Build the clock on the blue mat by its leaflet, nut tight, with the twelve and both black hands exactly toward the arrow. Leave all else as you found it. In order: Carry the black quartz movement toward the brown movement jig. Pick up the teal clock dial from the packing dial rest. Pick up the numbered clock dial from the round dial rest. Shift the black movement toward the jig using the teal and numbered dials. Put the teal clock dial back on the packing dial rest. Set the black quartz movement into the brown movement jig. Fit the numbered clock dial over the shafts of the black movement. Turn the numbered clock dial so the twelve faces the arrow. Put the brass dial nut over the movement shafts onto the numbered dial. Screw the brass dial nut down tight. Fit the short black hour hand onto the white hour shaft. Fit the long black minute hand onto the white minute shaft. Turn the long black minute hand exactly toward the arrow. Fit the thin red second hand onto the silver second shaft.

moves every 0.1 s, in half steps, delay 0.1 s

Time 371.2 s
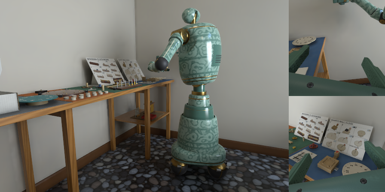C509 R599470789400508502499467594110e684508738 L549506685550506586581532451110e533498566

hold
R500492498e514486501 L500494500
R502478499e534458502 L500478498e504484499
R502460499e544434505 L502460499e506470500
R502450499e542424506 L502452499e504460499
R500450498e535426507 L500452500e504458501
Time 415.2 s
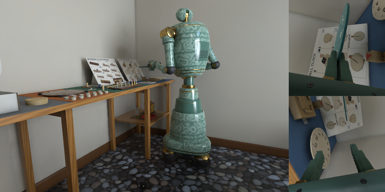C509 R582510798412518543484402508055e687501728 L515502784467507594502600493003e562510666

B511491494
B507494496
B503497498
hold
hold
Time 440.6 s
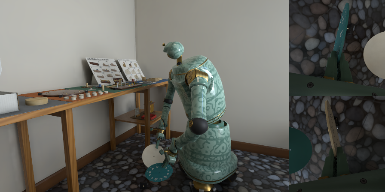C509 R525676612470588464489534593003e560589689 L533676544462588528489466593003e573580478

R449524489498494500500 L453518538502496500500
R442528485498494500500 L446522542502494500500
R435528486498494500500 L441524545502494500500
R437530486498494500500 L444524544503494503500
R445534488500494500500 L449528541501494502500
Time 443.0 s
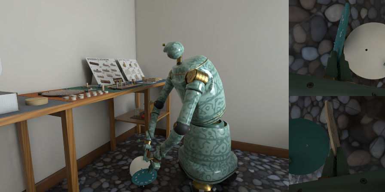C509 R497699605474588460480536591003e536591661 L507698564459587528481462591003e558594512

R502504490 L498504510
R502504490 L500502510
R502502492 L498500508
R502498492 L498500508
R501498494 L499498506
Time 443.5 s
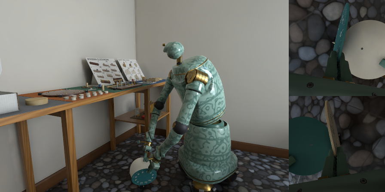C509 R498700603474588460480536591003e536592658 L507699566459587528481462591003e557594515

R501498494 L500496506
R501496494 L499496506
R502496492 L498496508
R504496493
R504496493 L500496506
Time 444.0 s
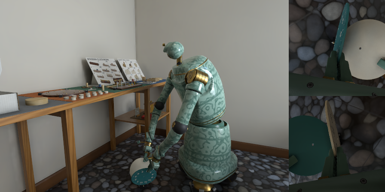C509 R498700602474588461480535592003e537592657 L506699567459587526480463591003e557594516

hold
hold
L499498504
hold
hold
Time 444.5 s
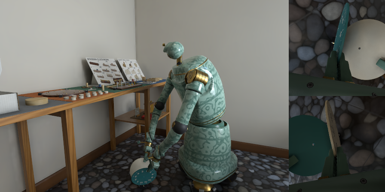C509 R498700601473588462480534592003e537592657 L506699567459588526480464591003e557594517

hold
R501494494 L499496504
L499496506
R502494492 L499496506
L500496506
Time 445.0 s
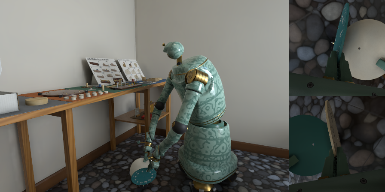C509 R498700601473589462480534592003e537592657 L506699568459588526480464591003e557594517

R502490492 L500492506
R501486494 L500488506
R503482495 L499484504
R503478495 L501480504
R503474495 L501476504
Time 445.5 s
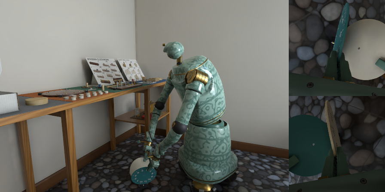C509 R498697601473589462480533592003e537592660 L506696568459588525480464591003e557594514

R501472494 L501476504
R501474496 L499476504
R501476496 L499480504
R503484497 L501486504
hold
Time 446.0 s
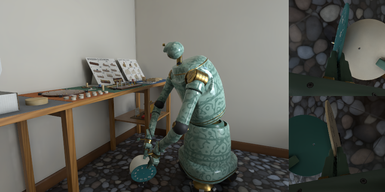C509 R498692601473589462480533592003e537591665 L506691568459588525480464591003e556592509

hold
R501496494
R504496493
R510498494494500500500 L505500503
R518500494494502500500 L514502503504504501500
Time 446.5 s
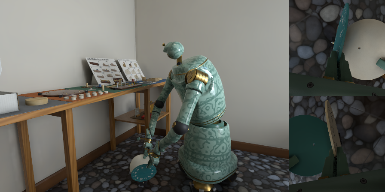C509 R499692601473589462481534592003e538591665 L507691568459588526480464591003e557592509

R529502493494504499500 L522504501504506501500
R535504492494504499500 L529506501506506501500
R543508492494506500500 L535508501506506501500
R548508491494506499500 L539510500504508501500
R546508491494506499500 L535510499504508501500
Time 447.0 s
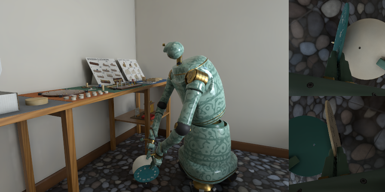C509 R507694601471588463485534593003e548595666 L514693567461588527484464592003e561593507

R539508491494504499500 L533508500506506501500
R533504494494504499500 L526504502506506501500
R524502494 L518502502
L510500502
R506498493
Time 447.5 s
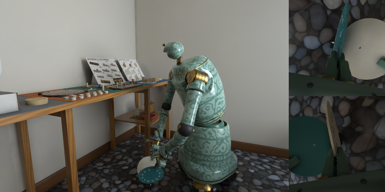C509 R515697600470588464489534593003e554597666 L520696566462588529488464593003e564594506

hold
hold
hold
B494500500
B482500500
B470500500
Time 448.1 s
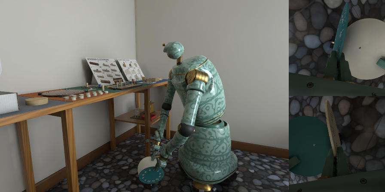C509 R517697600470589464489534593003e558597666 L522696566462588529488464593003e567594506

B468500500
B478500500
hold
hold
hold
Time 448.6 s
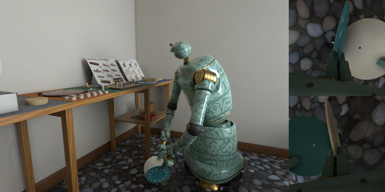C509 R528697601470588464489534593003e567597667 L533696568462588529488464593003e576594507

hold
hold
hold
R500492494494500500500 L499492506
R498478493e489478503 L495478505e504482501
R498462493e479458501 L495464503505502503500e507466504
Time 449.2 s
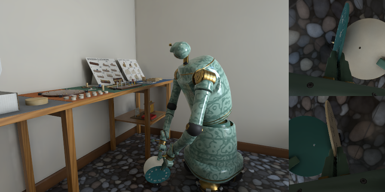C509 R528696601470588464489534593003e566596667 L533695568462588529488464593003e576593507

R501456496494498500500e480448497 L499458504e510458509
R507470496e486460497 L505468505e508466508
R509486496e486478497 L507486506504500499500e507484506
R507498496497498497500e490494500 Le504500501
Re493500502
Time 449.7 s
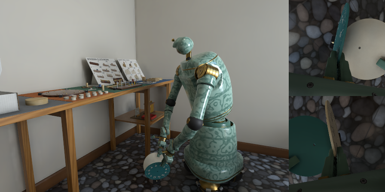C509 R528689601469588464489534593003e563588666 L533688568462588529489464593003e578586509

hold
hold
hold
R503486497 L501488504
R503474495 L503476505
